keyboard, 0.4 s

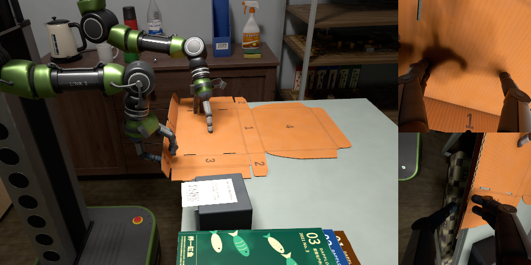R -117 490 721, 43 89 16, 83 -46 31, 26, tips 0 -23 145, 12 21 147, -12 21 146. L -3 510 960, 0 100 2, 27 1 -96, 126, tips 0 76 145, 12 -74 147, -12 -73 147. Base. Camera 526, -2 51 86, 100 4 0

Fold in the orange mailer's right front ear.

R> d55 r22 w3 i2 q20 l2 L> x9 thumb 0 -1 0
